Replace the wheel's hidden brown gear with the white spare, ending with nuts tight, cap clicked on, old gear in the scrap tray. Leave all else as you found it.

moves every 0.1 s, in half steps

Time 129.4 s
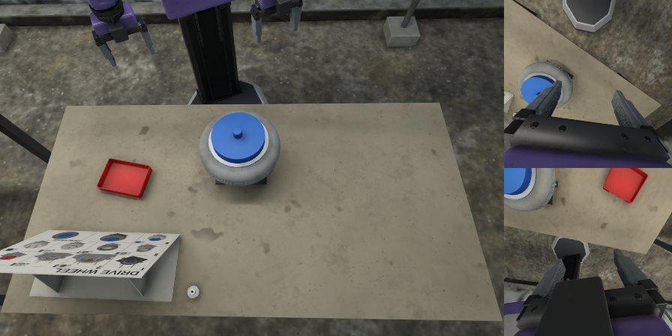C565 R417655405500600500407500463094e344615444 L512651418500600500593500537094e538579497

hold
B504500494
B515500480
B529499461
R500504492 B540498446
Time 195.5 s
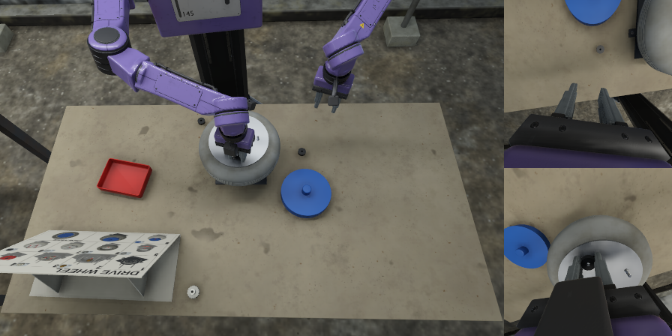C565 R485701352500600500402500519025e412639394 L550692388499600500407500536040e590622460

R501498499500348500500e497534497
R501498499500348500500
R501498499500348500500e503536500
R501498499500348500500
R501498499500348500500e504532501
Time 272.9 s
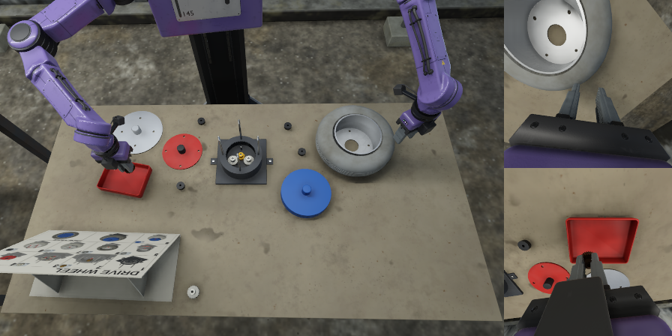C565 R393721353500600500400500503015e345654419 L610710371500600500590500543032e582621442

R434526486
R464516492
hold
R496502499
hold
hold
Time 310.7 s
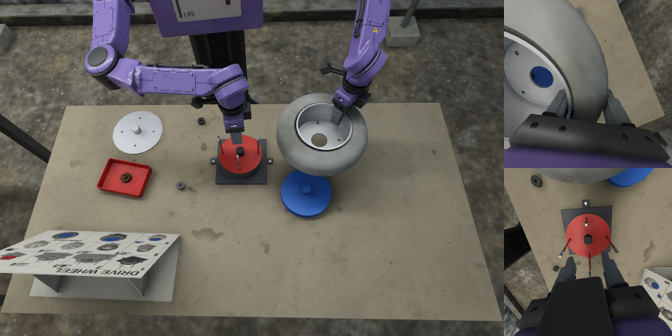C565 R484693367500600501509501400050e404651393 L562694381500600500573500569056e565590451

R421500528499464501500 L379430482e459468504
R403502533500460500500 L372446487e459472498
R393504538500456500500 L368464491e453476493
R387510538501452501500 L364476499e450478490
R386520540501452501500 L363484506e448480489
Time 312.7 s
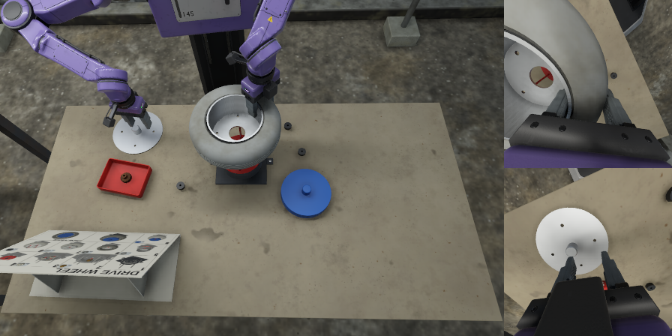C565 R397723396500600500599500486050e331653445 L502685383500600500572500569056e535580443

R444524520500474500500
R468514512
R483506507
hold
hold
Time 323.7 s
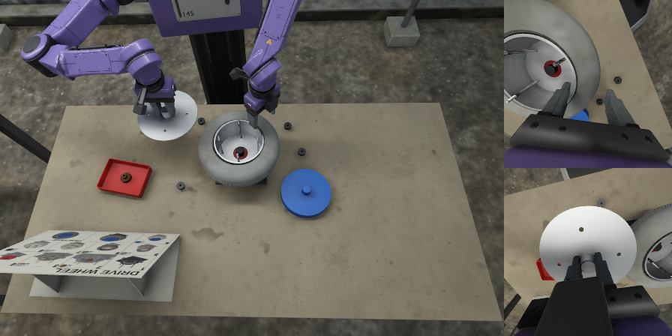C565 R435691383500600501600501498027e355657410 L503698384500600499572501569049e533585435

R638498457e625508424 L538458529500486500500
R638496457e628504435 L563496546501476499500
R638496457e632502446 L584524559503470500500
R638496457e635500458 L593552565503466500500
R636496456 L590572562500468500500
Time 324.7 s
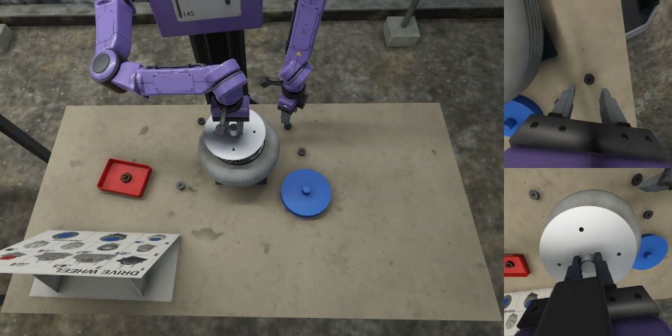C565 R483691367499600501600501498027e405656394 L526723399500600501549500587046e537589431

L503574506499498499500
L500544503
hold
hold
hold
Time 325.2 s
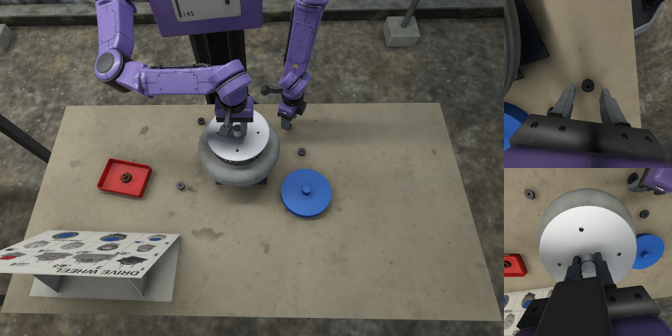C565 R485691367500600500600500498027e408656394 L526730400500600500549500587046e533595424

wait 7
R500496500
hold
hold
hold
R499510499 L499516501
R496520499 L499532501
R496528499 L499544501
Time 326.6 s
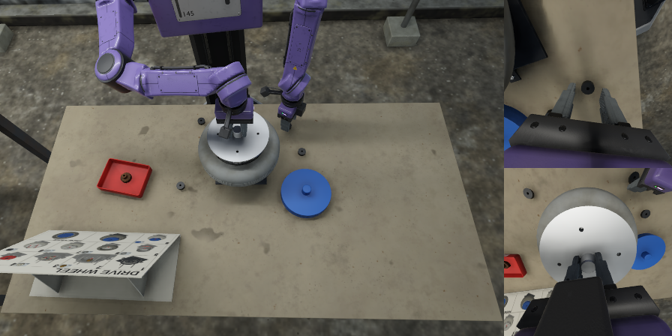C565 R485692367500600500600500498027e408657394 L526732400500600500549500587046e533597422

R499526499 L499544499
R500518500 L497532500
hold
hold
L501500501500500500460
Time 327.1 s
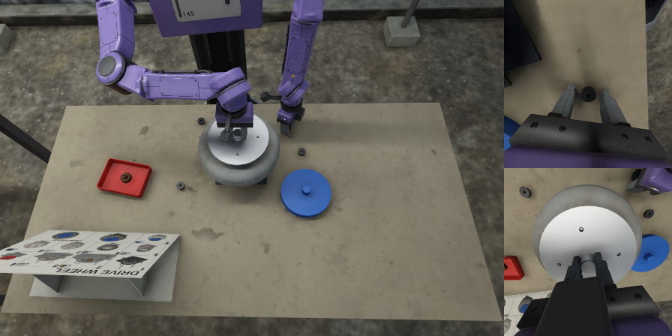C565 R485696367500600500600500498027e408659395 L526738400500600500549500587043e530602418

L501500501500500500460
L501500501500500500472
hold
L499498501
L499490501
L499478501
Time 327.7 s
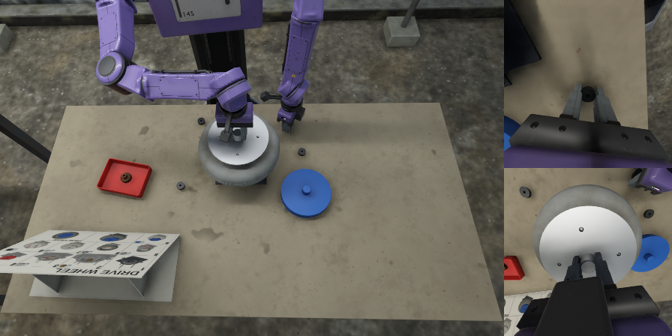C565 R485696367500600500600500498027e408659395 L526738400500600500549500587026e531601419

L500464500
L500454500
L500456500
L499466501
L500478500
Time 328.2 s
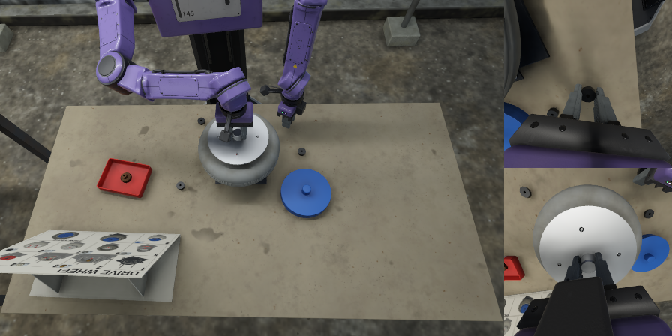C565 R485696367500600500600500498027e408659395 L526730400500600500549500587026e533595424

L500490500
hold
hold
R499506501
R499514501
R499522501e500520506
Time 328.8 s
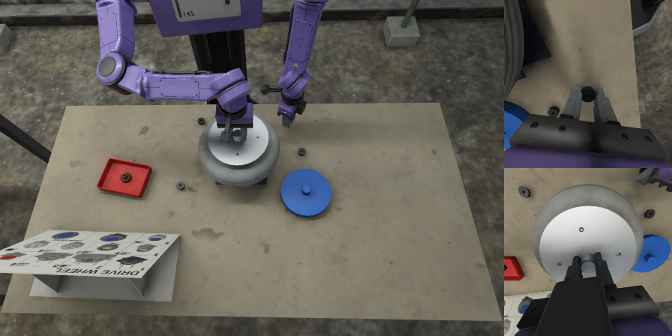C565 R485698367500600500600500498027e408660395 L526729400500600500549500587026e533594424

R500524500
R501518501
hold
hold
R499498501
hold
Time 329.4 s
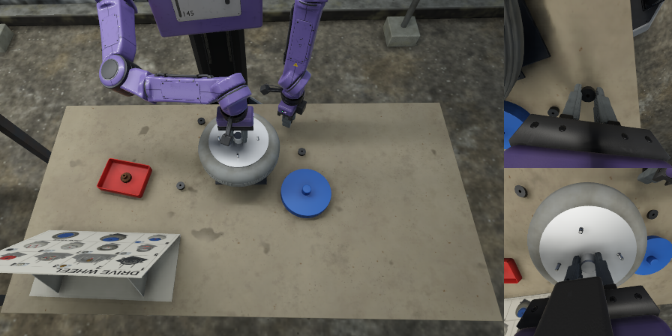C565 R485701367500600500600500498027e408663396 L526729400500600500549500587026e533594424

hold
R500500500500500500523
hold
hold
hold
R500492500 L496492499500498500500
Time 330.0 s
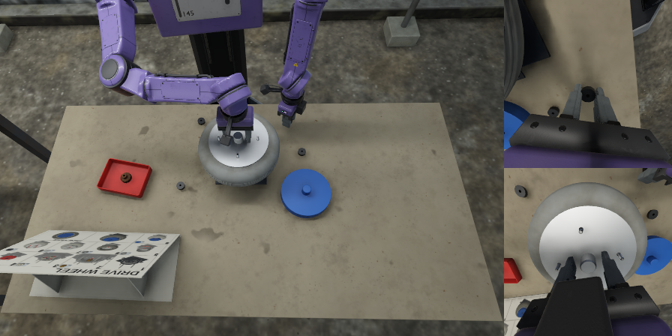C565 R485701367500600500600500498050e408663396 L526729400500600500549500587026e533594424

R499474501 L491478498500494500500e508486515
R491456498500498500500 L483452492500490500500e509470532
R481446494500494500500 L474426487500484500500
R459452482500484500496 L464402483500478500500
R429472468500474500500e450496496 L455388481500472500500
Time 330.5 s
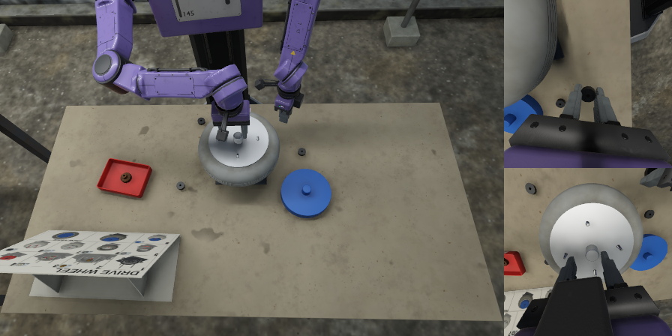C565 R483693366500600500600500501048e406658394 L522719398500600500542500591026e533588431

R398494454500464500500e429522504 L445386477501468501500
R378510447500456500500e413524507 L436394472501462501500
R369520442500452500500e406520512 L429410468501458501500
R368530440500450500500e409522518 L424430464500454500500
R374548443500452500500e419532524 L423448466500454500500
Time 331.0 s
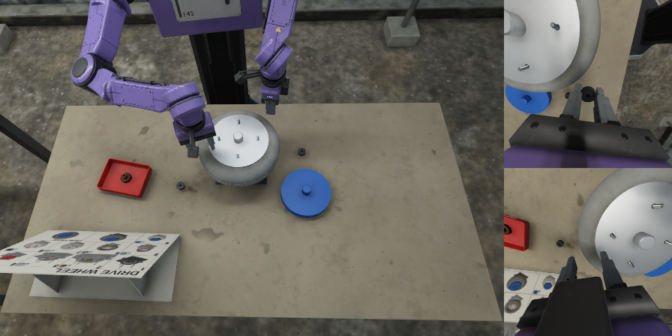C565 R460694356501600500595500530046e389662396 L510699392500600500517500599026e528579443

R383568448499456501500e429538528 L422462464500454500500
R400592456499462501500e445548531 L422474464501454501500
R419612465499468501500e464560534 L422482464501452501500
R439626472499476501500e479566535 L425488467501454501500
R454628480500482500500e490564534 L430492470499456501500
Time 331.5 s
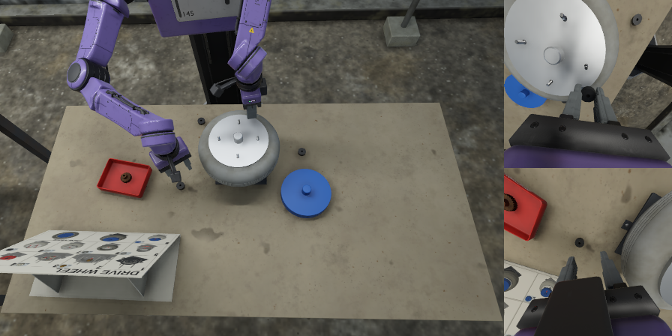C565 R439715346500600500584500555046e379672402 L493693385500600501480499598026e515580442

R465614485500486500500e496552529 L441494473499464501500
R474588490e500538521 L455494478499472501500
R484558494499494501500 L471496487500482500500
R494530497
hold
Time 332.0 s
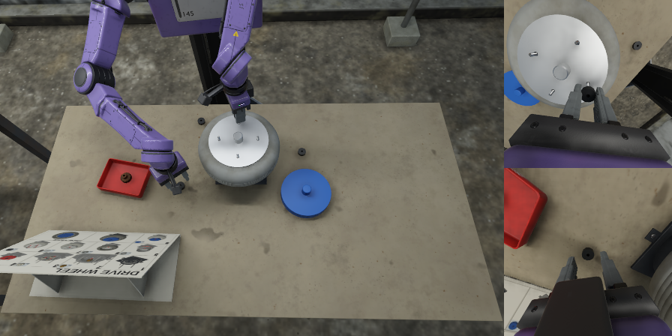C565 R435730344500600500581500559046e378679406 L485693381500600500465500594026e507582441

hold
R500500500
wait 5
L501512499
L501522499
L501530499
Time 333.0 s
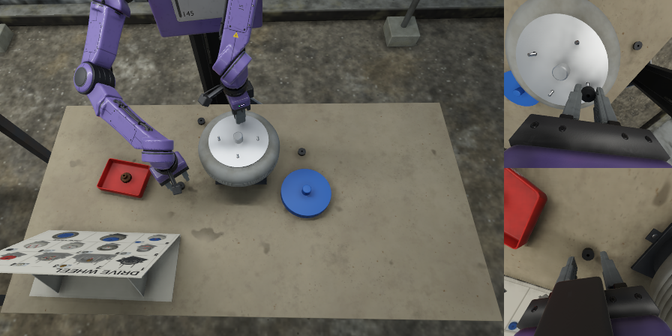C565 R435730344500600500581500559046e378679406 L485693381500600500465500594026e507583440

L500528497
L500520500
hold
hold
hold
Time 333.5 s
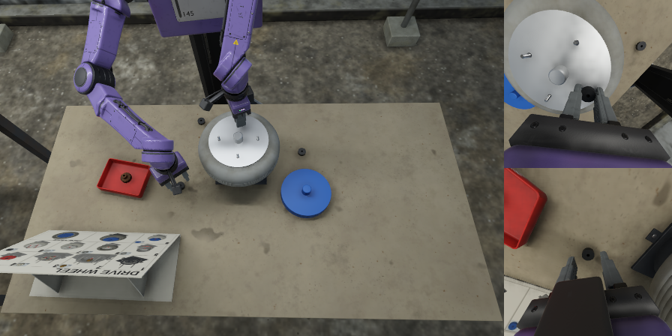C565 R435730344500600500581500559046e378679406 L485698381500600500465500594026e506584438

hold
R500516500 L500510500
R500532500 L500520500500508500500
R500546500 L500522500500546500500
R501546499e509518508 L500514500500592500500
R501532499 L500504500500626500500
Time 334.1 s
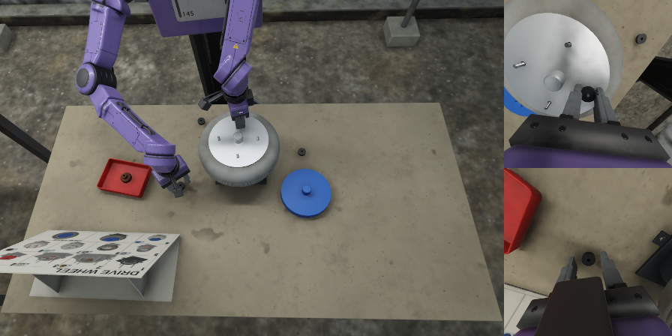C565 R435736344500600500581500559046e379681407 L485700381500600500484500599026e508586436

R501518499499500499460 L500504500500642500500e575510471
R501506499499500499460 L500504500500648500500
R500502500500500500460 L500504500501650501500
R500500500500500500490 L500504500501652501500
R500498500500500500490 L501502501501650501500
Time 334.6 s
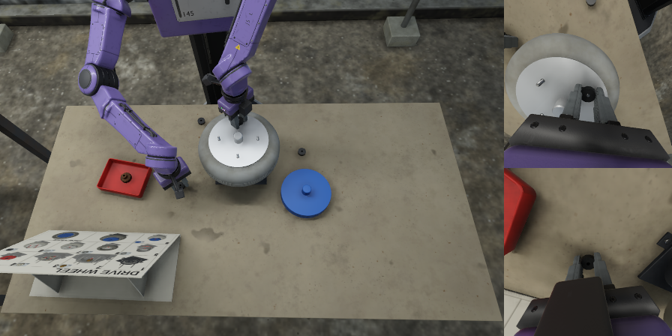C565 R435738344500600500581500559024e380682408 L485700381501600500568500574026e522588430

R500490500500500500490 L501502501501650501500e579534469
R500480500 L501502501501650501500
R500464500 L501502501501650501500
R500456500 L501502501500650500500e574550472
R500456500 L501502501500650500500
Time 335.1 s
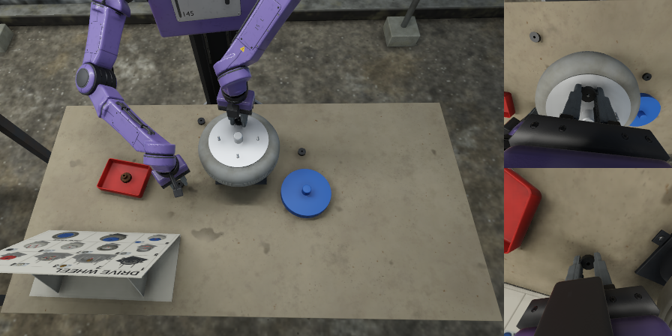C565 R435734344500600500581500559024e379680407 L485700381500600500595500468026e536595425

R501466501 L501502501500652500500
R500478500e500498497 L501502501500652500500e557558479
L501502501500652500500
L503502500500650500500
L503502500500650500500e544558484
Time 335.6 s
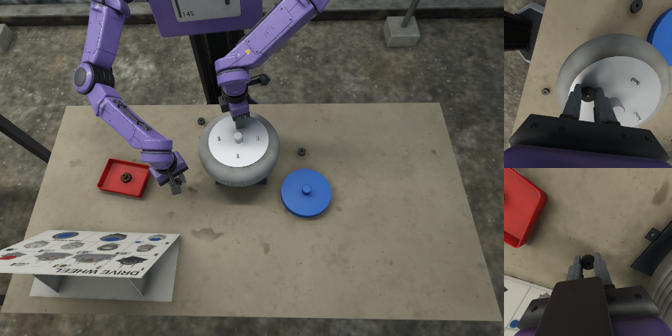C565 R435729344500600500581500559024e378679406 L485700381500600500530500405025e548606421

L503502500500650500500
L503502500500650500500e539560487
L503502500500650500500
L503502500500650500500e532558491
L503502500500650500500
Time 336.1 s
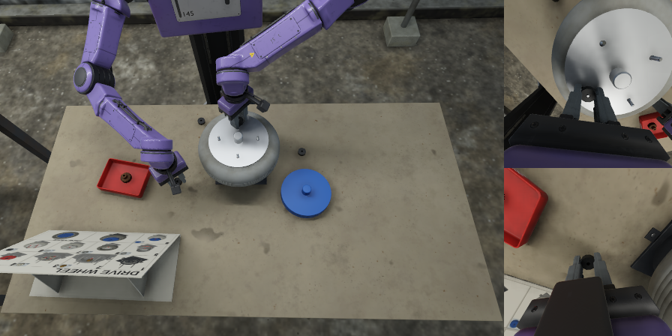C565 R435729344500600500581500559024e378679406 L485700381500600500425500433025e555617418

L503502500500650500500
L503502500500650500500e519552493
L501502499500634500500
L501502499500558500500
L501502499500468500515e497494500
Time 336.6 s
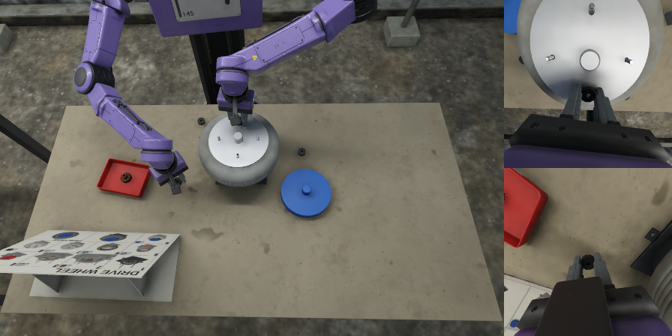C565 R435729344500600500581500559024e378679406 L485700381500600500401500517025e558626417

L501502499500396500500
L501502499500364500500e486458506
L500498500500354500500
L500498500500352500500e479450508
L499498501500350500500
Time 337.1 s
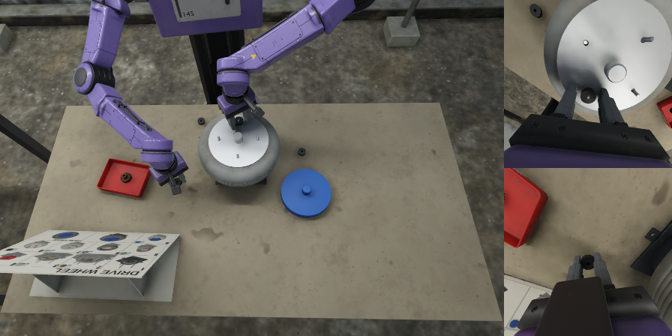C565 R435729344500600500581500559024e378679406 L485701381500600500420500440041e555618418

L500500500500350500500e472450510
L500500500500350500500
L500498500500350500500e465450512
L501498501501350499500
L501498501501350499500
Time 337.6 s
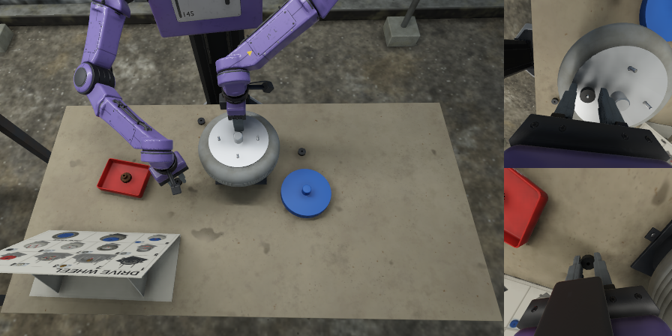C565 R435729344500600500581500559024e378679406 L485701381500600500512500401041e549607420

L501500499500352500500e453448517
L500500500500352500500
L500500500500352500500e449452518
L500498500500350500500
L500498500500350500500
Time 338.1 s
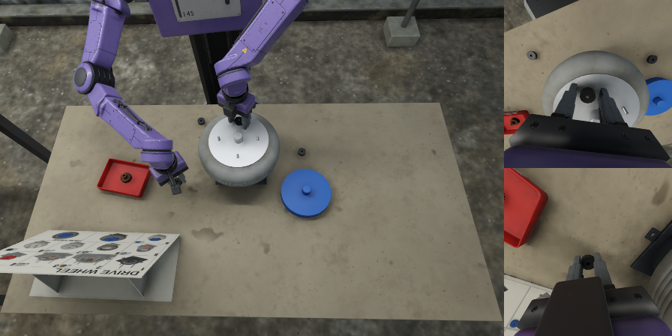C565 R435729344500600500581500559024e378679406 L485701381500600500592500460041e538596424

L500498500500350500500e435458525
L500500500500352500500
L500500500500352500500
L501500499500352500500e429472528
L501498499500350500500
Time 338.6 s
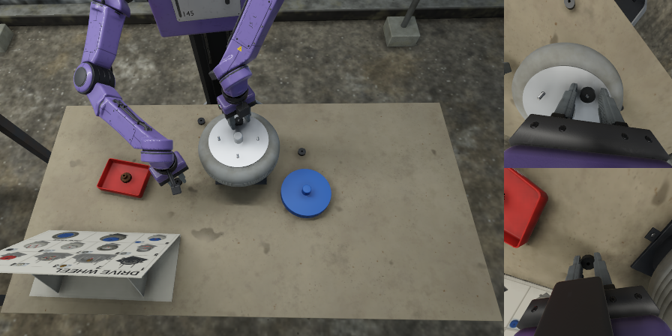C565 R435729344500600500581500559024e378679406 L485701381500600500580500560041e524589429

L500498500500352500500
L500500500500352500500e429486528
L500500500500352500500
L500500500500366500460
L500500500500444500500
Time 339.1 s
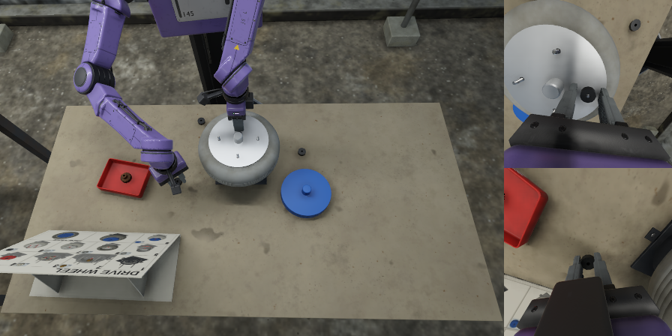C565 R435729344500600500581500559024e378679406 L485701381500600500499500600041e509586435

L500500500500534500500e519500493
L501500499500606500500
L500500500500638500500
L500500500500648500500e575512473
L500500500499650501500
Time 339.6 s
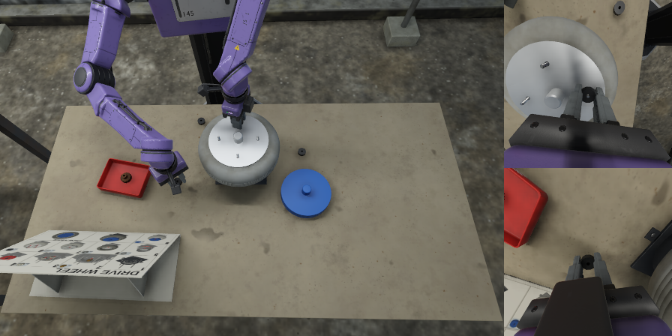C565 R435729344500600500581500559024e378679406 L485701381500600500543500591024e516587432

L500500500499650501500
L501498501501648501500e579528472
L501498501501648501500
L501498501501648501500
L501498501501648501500e575544473
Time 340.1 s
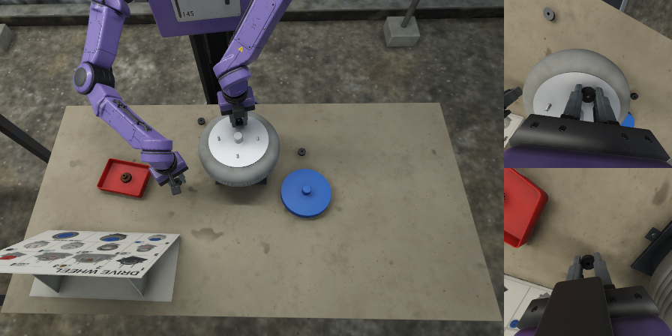C565 R435729344500600500581500559024e378679406 L485701381500600500600500509024e531592426

L501498501500650500500
L501498501500650500500e571554475
L501498501500650500500
L501498501500648500500
L501498501500648500500e551556482
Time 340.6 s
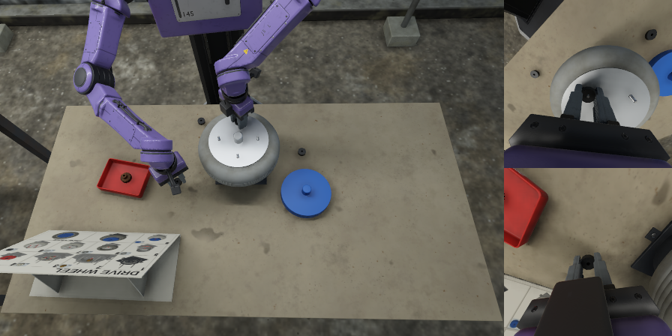C565 R435729344500600500581500559024e378679406 L485701381500600500557500418024e544602422

L503498500500648500500
L503498500500648500500
L503498500500648500500e539556487
L503498500500650500500
L503498500500650500500
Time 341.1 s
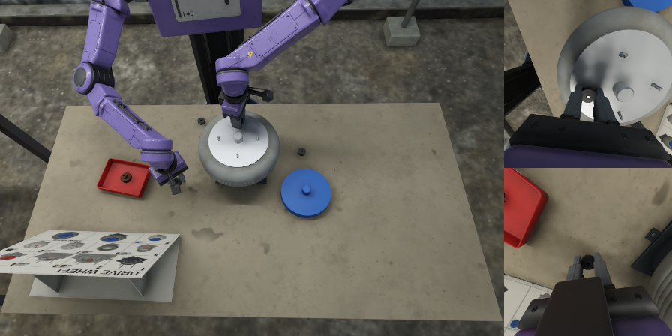C565 R434729344500600500581500559024e378679406 L485701381500600500459500409024e553613419

L503498500500650500500e526554492
L503498500500648500500
L503498500500648500500e522554493
L503498500500650500500
L503498500500642500500e515546495
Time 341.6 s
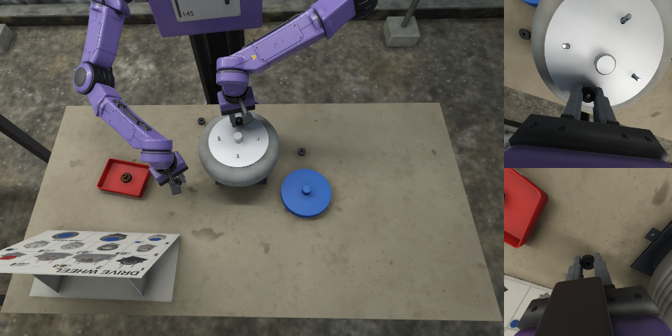C565 R435729344500600500581500559024e378679406 L485701381500600500402500480024e558624417

R501500501 L501498499500604500500
hold
L501498499500522500500
hold
hold
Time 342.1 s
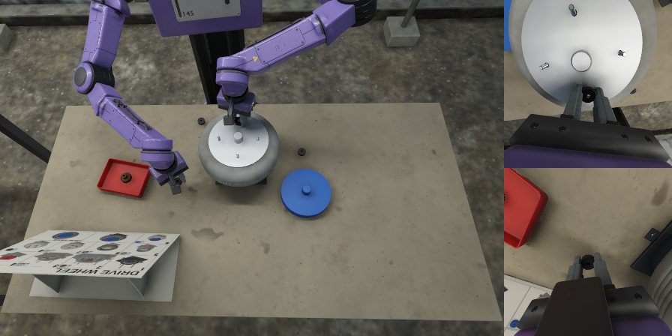C565 R435729344500600500581500559024e378679406 L485701381500600500406500535024e559628417

hold
hold
hold
R501500499
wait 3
R498484496500494500500 L501498499500452500516
R494464489500486500500 L501498499500406500500e492472503
R486432479500474500500 L500498500500368500500
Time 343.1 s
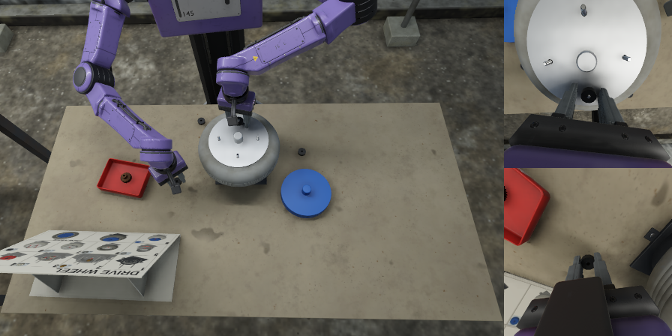C565 R434727343500600500579500561024e378678406 L485701381500600500401500517040e559626417

R479408473500464500500 L499500501500354500500e485456505
R473386465500456500500e491432471 L497498503500350500500
R470376462500452500500e494428471 L499498501500350500500
R470376462500452500500e499430472 L500498500500350500500
R473384465500454500500e506438476 L500500500500352500500
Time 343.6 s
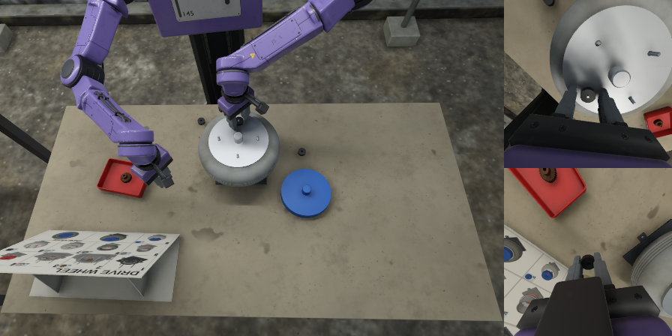C565 R429706337500600500558500581024e377667401 L485701381500600500435500424040e555616418

R477406471500462500500e509452481 L500500500500352500500
R483432480500472500500 L499500501500352500500
R491460489 L501500501500350500500
L501498501500350500500e458446516
L500498500501350501500
